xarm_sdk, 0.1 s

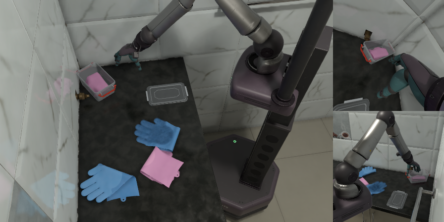R 652 119 1031, 0 0 -100, 99 11 0, 96, tips 15 -12 123, 21 106 124, 4 106 125, -13 107 121, -28 105 102. Camera 26 1039 2129, 25 -54 -80, -91 -41 -1
arm.set_servo_cartesian([652.1, 119.1, 1031.1, 179.9, -0.1, 96.1])
arm.set_gripper_position(850)
arm.move_thumb(15.5, -12.4, 122.7)
arm.move_index(21.2, 106.2, 124.1)
arm.move_middle(4.1, 106.2, 124.9)
arm.move_ring(-12.6, 106.7, 121.3)
arm.move_little(-27.8, 104.5, 102.1)

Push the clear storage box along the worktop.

arm.set_servo_cartesian([642.4, 122.3, 1052.0, 180.1, -0.2, 96.2])
arm.move_thumb(14.7, -13.0, 122.5)
arm.move_index(21.2, 106.3, 124.2)
arm.move_middle(3.6, 106.2, 124.7)
arm.move_little(-27.7, 104.8, 102.2)
